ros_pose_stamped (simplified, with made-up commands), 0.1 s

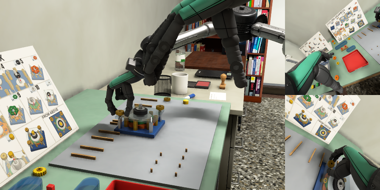R 670 -177 77, -1 -1 -100, 97 -25 -1, 27, tips 15 26 125, 24 68 125, 6 68 125, -10 41 65, -22 39 59. L 423 292 307, 0 0 -100, -100 0 0, 96, tips 15 12 123, 21 -106 124, 4 -106 125, -13 -107 122, -28 -104 102. Base. Camera 401 732 408, 21 -94 -28, -98 -22 1
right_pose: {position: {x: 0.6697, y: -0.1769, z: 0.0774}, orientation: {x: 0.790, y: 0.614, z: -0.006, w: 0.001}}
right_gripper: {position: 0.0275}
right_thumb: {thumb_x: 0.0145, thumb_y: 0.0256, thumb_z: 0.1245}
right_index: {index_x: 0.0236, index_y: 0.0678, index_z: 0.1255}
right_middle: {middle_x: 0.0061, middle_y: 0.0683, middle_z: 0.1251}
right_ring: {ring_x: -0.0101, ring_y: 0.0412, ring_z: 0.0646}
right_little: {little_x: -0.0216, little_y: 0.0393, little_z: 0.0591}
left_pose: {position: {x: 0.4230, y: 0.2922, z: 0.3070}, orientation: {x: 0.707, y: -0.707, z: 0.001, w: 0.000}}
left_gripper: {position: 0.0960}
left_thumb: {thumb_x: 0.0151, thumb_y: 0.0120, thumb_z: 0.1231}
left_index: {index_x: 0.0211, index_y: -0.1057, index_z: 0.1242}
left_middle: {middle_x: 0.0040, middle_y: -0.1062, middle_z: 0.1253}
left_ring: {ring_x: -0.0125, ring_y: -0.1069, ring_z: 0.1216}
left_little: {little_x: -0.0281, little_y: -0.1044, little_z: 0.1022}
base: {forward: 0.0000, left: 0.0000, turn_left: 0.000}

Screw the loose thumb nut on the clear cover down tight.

right_pose: {position: {x: 0.6701, y: -0.1767, z: 0.0790}, orientation: {x: 0.658, y: 0.753, z: 0.000, w: 0.000}}
right_gripper: {position: 0.0183}
right_thumb: {thumb_x: 0.0154, thumb_y: 0.0307, thumb_z: 0.1245}
right_index: {index_x: 0.0236, index_y: 0.0635, index_z: 0.1255}
right_middle: {middle_x: 0.0061, middle_y: 0.0640, middle_z: 0.1251}
right_ring: {ring_x: -0.0101, ring_y: 0.0398, ring_z: 0.0661}
right_little: {little_x: -0.0210, little_y: 0.0394, little_z: 0.0593}
left_pose: {position: {x: 0.4230, y: 0.2924, z: 0.3070}, orientation: {x: 0.707, y: -0.707, z: 0.000, w: 0.000}}
